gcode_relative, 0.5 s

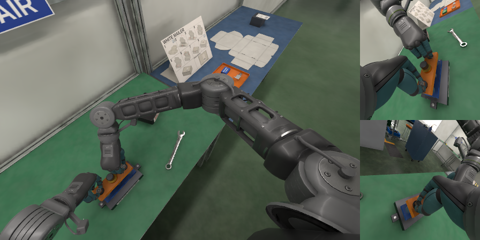R 485 -55 119, 1 0 -100, -62 78 -1, 4, tips 14 33 124, 17 60 125, 6 44 69, -10 40 61. L 485 54 119, 1 1 -100, -62 79 0, 4, tips 15 -32 124, 17 -59 126, 6 -43 70, -10 -40 62. Base. Camera 204 -55 701, 35 -43 -83, -78 -63 0

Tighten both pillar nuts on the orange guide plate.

T1 G91 G1 X0.3 Y0.4 Z0.1 A0.1 B-0.3 C-36.6 S0.0
T1 M100 (thumb) 1.0 0.1 -0.4
T1 M100 (middle) 0.1 0.2 -4.7
T1 M100 (ring) 0.0 1.7 -3.1
T2 G91 G1 X0.0 Y0.0 Z0.0 A0.0 B-0.4 C-36.1 S0.0
T2 M100 (index) 0.0 0.8 -0.9
T2 M100 (middle) 0.1 -0.1 -4.0
T2 M100 (ring) 0.0 -0.5 -3.0
